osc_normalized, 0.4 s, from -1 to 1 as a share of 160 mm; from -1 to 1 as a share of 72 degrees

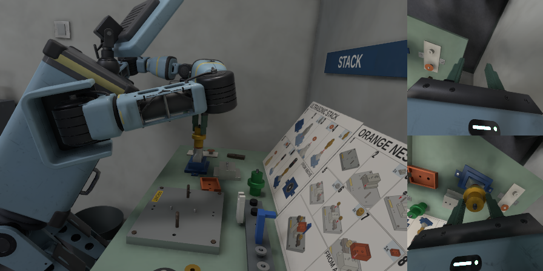R 446 26 158, 0 0 -100, -27 96 0, 47. L 477 377 159, -1 0 -100, 27 96 0, 48. Base. Camera 156 -916 393, 30 92 -25, 95 -30 5

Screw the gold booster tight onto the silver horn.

[0.002, -0.002, 0.001, 0.001, 0.000, 0.239, 0.15, 0.000, 0.000, 0.000, 0.000, 0.000, 0.000, 0.13, 0.000, 0.000, 0.000]
